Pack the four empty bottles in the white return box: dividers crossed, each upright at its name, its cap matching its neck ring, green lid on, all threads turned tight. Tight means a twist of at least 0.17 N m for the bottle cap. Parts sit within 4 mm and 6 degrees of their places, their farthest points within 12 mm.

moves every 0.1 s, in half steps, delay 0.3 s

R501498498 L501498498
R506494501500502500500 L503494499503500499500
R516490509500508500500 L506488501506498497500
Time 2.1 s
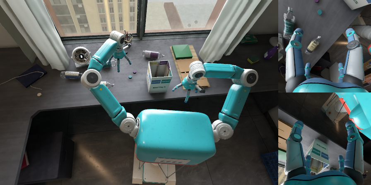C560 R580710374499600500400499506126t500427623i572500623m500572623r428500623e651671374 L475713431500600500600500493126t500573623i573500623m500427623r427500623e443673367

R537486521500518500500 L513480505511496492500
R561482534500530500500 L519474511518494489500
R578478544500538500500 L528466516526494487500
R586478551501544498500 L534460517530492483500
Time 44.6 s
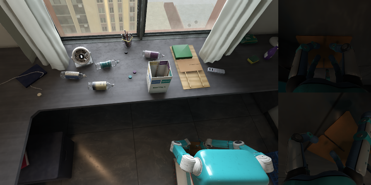C560 R698978341486599499401486507044t500471611i596500608m500529611r408500612e746869319 L656975339526596498435519574036t500525623i525500623m500475623r475500623e598870319

hold
L500498500
L500500500
L500504500
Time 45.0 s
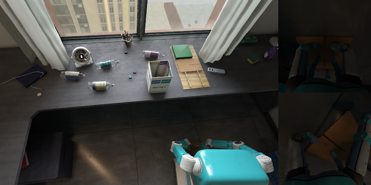C560 R698979341486599500401486508044t500471611i596500608m500529611r408500612e745869318 L656975339526596498435519574036t500525623i525500623m500475623r475500623e599870318

L500506500
L500506500
L500506500
L500508500
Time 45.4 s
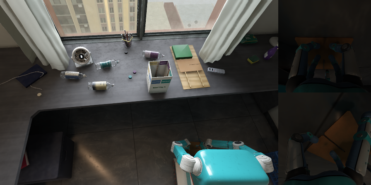C560 R698979341486599500401486508044t500471611i596500608m500529611r408500612e745869318 L656977339526596498435519574036t500525623i525500623m500475623r475500623e600870318

L501508498
L501496498
hold
hold
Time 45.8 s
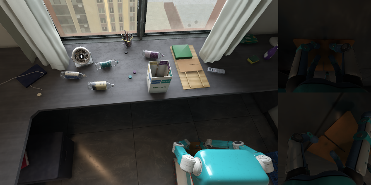C560 R698979341486599500401486508044t500471611i596500608m500529611r408500612e745869318 L656978340526596498435519574035t500524623i524500623m500475623r475500623e603871317

hold
hold
hold
hold
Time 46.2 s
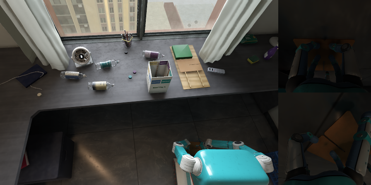C560 R698979341486599500401486508044t500471611i596500608m500529611r408500612e745869318 L657978339526596498435519574036t500524623i525500623m500475623r475500623e602871317

L498498499
L498500499
Lt500501500
L500502500
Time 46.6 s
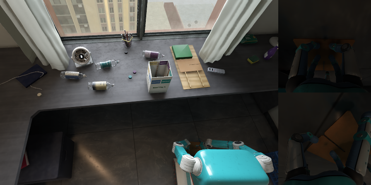C560 R698979341486599500401486508044t500471611i596500608m500529611r408500612e745869318 L657978339526596498435519574036t500525623i525500623m500475623r475500623e602871317

hold
L499500497
L499498497t500502501
hold
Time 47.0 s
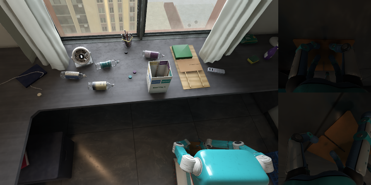C560 R698979341486599500401486508044t500471611i596500608m500529611r408500612e745869318 L657978340526597498435519574035t500524622i524500623m500475623r475500623e603871316

hold
Lt500502501
R500498500
R500500500 L498500499
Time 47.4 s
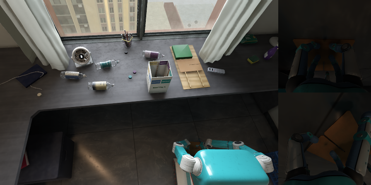C560 R698979341486599500401486508044t500471611i596500608m500529611r408500612e745869318 L657978339526596498435519574036t500524623i524500623m500475623r475500623e603871317

R500502500
R500504500
R500504500 Lt500503502
R498504499
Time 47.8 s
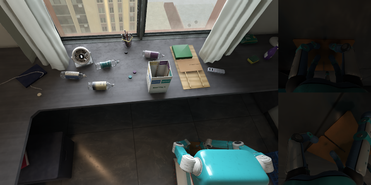C560 R698979341486599500401486508044t500471611i596500608m500529611r408500612e745869318 L657978340526596499436519574036t500524623i524500623m500475623r475500623e603871316

R500506500
R500506500 L499498497i501500500
R500506500
R498506499 Lt500504501
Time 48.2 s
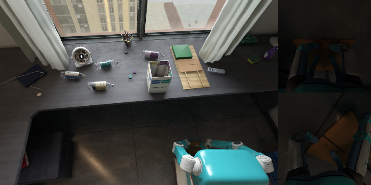C560 R698981341486599500401486508044t500471611i596500608m500529611r408500612e743870318 L656978340526597499435519574035t500524623i524500623m500475623r475500623e603871317

R500506500
R500504500
R500496500
Li499500500
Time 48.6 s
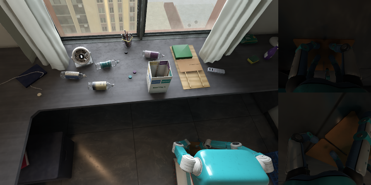C560 R698983341486599500401486508044t500472611i596500608m500529611r408500612e741871316 L657978339526596499435519574036t500524623i525500623m500475623r475500623e602871317

Rt500499501
hold
hold
hold
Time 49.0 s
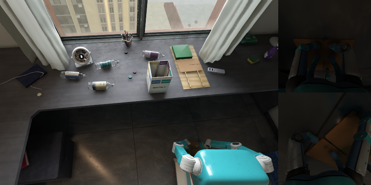C560 R698983341486599500401486508044t500471611i596500608m500529611r408500612e740871316 L657978339526596499435519574036t500525623i525500623m500475623r475500623e602871317

R501498498
R500498496498500495500 L498500499
R500500491496500491500
R498500495498500492500 Lt500504501
R498500499499500493500
R498498499499500493500
R496498500r496500496 Lt500504501
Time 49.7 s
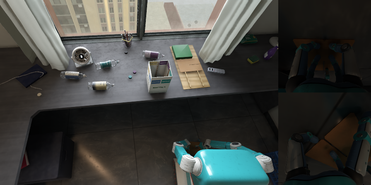C560 R698983340489599498401489508044t500471611i596500608m500529611r408500612e739871316 L657978339526596499435519574036t500524623i524500623m500475623r475500623e603871317

R496498500
R496498500r495500495
R493498501t500501500
Rr495500495
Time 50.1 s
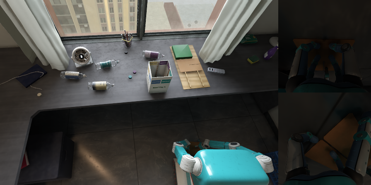C560 R698983340494600498401494508044t500471611i596500608m500529611r407500611e736871316 L657978339526596499435519574036t500525623i524500623m500475623r475500623e603871317

R493496501r497500497
R494498499r498500498
R496498500
Rt500499500
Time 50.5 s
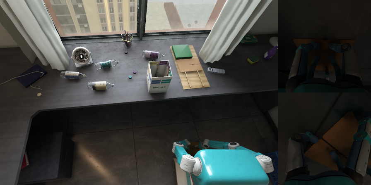C560 R697983340494600498400494508044t500471611i596500608m500528611r406500610e735871316 L657978339526596499435519574036t500525623i524500623m500475623r475500623e603871317

Rt500503499i498500501m500494498r499500499
Ri497500503r501500500 L498500499
Ri495500504
Rt500501500i501500499m500504502
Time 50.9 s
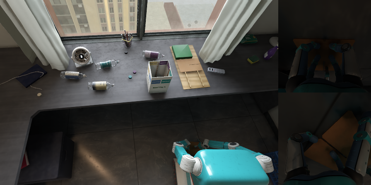C560 R696983340494600498400494508046t500470611i596500608m500528611r406500611e734871316 L657978339526596499435519574036t500525623i524500623m500475623r475500623e603871317

Ri502500498m500505502r497500498 L498498499t500511501i507500500m500494500r494500500
R501496498t500502500 L498492499t500521501i518500500m500485500r486500500
R504492497r496500497 L497484498t500526500i518500500m500484500r484500500
R505488498t500501500r495500495 L490478497500500504500t500522499i512500500
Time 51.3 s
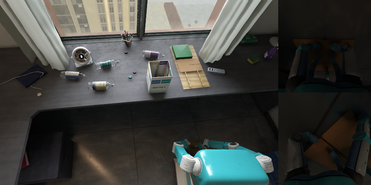C560 R696983340494600498400494508042t500470611i593500611m500525610r408500612e734871316 L657978339526596499435519574036t500525623i524500623m500475623r475500623e603871316

R504482500r497500497 L483476493501500510500t500506499
R504476500t500499500r499500499 L471486486501502514500t500494500
R504472500 L460496482502502517500t500491500
R503470499 L456500480501502519500t500493500
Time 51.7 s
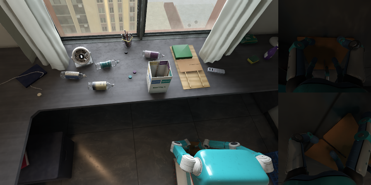C560 R697982340494600498401494508043t500472611i596500609m500528611r404500609e737871317 L655975339524597499435517574078t500551623i541500623m500460623r460500623e599870318

R503470499 L458498481501502519500
R502476501 L460500482501502519500
R500480500 L465500485500500516500
R498486499 L475498488500500512500
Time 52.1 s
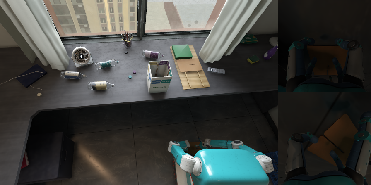C560 R698976340494600498401494508044t500471611i596500609m500528611r404500608e743869320 L646975335511599499435508575071t500543623i542500623m500459623r459500623e593870319

R500490500 L484498491501500507500
hold
L498498499
hold
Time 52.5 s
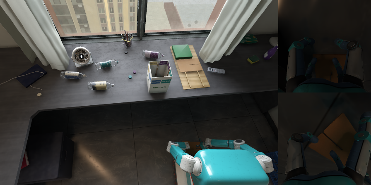C560 R698973340494600498400494508044t500471611i596500609m500528611r404500608e747867321 L639975332501600500434501575070t500542623i542500623m500459623r459500623e590870318

hold
Rt500500501m500501501
Rt500493506i496500503m500508506r504500504
Rt500482512i488500509m500522513r512500510
Rt500467512i481500513m500534512r520500513
Rt500467507i481500512m500536506r520500512
Rt500476501r514500507
